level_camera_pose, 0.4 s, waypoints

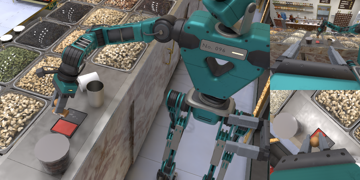R -271 706 683, -36 91 -22, -52 0 86, 27. L 255 546 442, -94 8 33, 34 11 93, 94. Camera 842, 1 67 74, 100 -1 0
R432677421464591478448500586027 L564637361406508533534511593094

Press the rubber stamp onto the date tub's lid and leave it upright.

R432672420464591478448500586000
